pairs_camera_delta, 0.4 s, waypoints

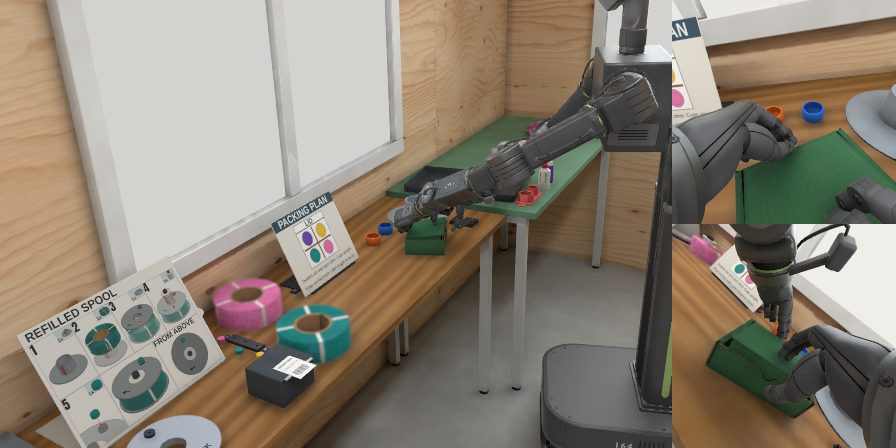R 328 2 2040, -30 90 31, -94 -33 7, 44, tips 13 11 104, 20 67 106, 6 69 105, -8 34 55, -18 33 50. L 217 11 2052, 17 58 80, 97 3 -22, 0, tips 14 -39 103, 21 -44 106, 5 -42 105, -8 -34 51, -18 -34 47. Base. Camera 871, -7 -92 -38

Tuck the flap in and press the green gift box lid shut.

R: position x=+3 y=+13 z=+4 rotation rx=-0.6 ry=+0.9 rz=-1.8 grip=-2 thumb thumb_x=+0 thumb_y=+0 thumb_z=+0 index index_x=+0 index_y=+0 index_z=+0 middle middle_x=-1 middle_y=-6 middle_z=-1 ring ring_x=+0 ring_y=-1 ring_z=+0 little little_x=+0 little_y=+0 little_z=+0 | L: position x=+4 y=+3 z=+1 rotation rx=+0.0 ry=-0.4 rz=-0.3 thumb thumb_x=-1 thumb_y=-3 thumb_z=-1 index index_x=-2 index_y=+6 index_z=-2 middle middle_x=+0 middle_y=+4 middle_z=-1 ring ring_x=+0 ring_y=+0 ring_z=+0 little little_x=+0 little_y=+0 little_z=+0 | base forward=+0 left=+0 turn_left=+0.0
